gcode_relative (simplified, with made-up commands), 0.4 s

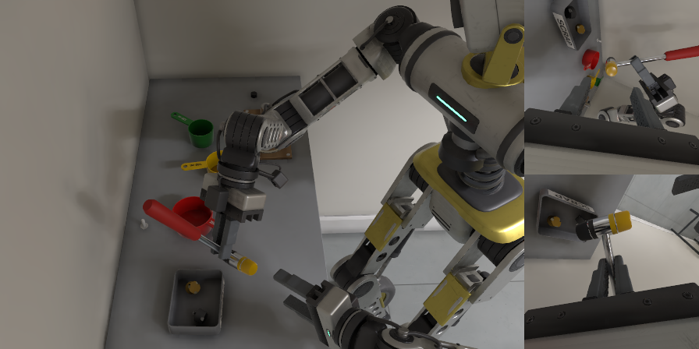R 551 -29 216, 44 36 -82, -26 93 27, 11. L 486 86 199, 30 -92 -27, 17 -22 96, 60. Base. Camera 749 478 991, -33 -59 -73, -88 48 0

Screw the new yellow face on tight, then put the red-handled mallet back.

T1 G91 G1 X-21.5 Y-77.0 Z-15.8 A6.0 B9.3 C-21.7 S0.0
T2 G91 G1 X-6.4 Y19.9 Z6.1 A0.1 B-0.1 C0.2 S60.2
